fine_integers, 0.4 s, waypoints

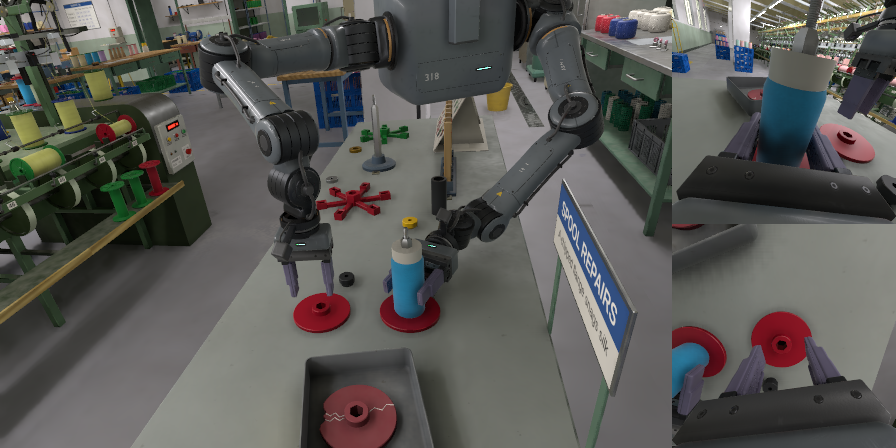R 465 -459 75, 2 -1 -100, -27 -96 0, 56. L 512 -293 62, 66 -75 -10, -75 -66 0, 61. Base. Camera 1118 -473 544, -88 10 -47, 18 98 -12
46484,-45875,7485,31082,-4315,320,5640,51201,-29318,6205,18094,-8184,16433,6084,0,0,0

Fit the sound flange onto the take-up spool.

45643,-45960,7270,31109,-4318,197,5640,51160,-29353,6233,18149,-8028,16364,5087,10,3,-1
